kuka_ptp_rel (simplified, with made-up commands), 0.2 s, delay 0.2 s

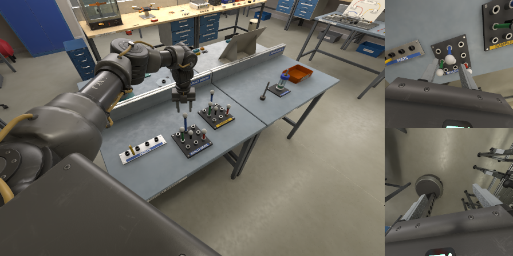R joints -25 120 15 119 -65 18 133, 391 -498 374, 0 0 -100, 0 -100 0, 110. L joints 88 31 -111 51 -72 12 -33, 637 408 203, 0 0 -100, 57 -82 0, 50. Torso joints 935. Base. Head 32 49. Camera 118 41 779, 56 35 -75, 52 -85 0

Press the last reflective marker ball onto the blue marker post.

R: PTP_REL {A1 -0.19, A2 0.23, A3 0.15, A4 -0.22, A5 0.06, A6 0.21, A7 0.00}
L: PTP_REL {A1 3.19, A2 3.09, A3 -1.62, A4 9.48, A5 0.55, A6 -0.89, A7 5.71}
L: GRIP(69.9)
SET_torso({t1 -1.0})
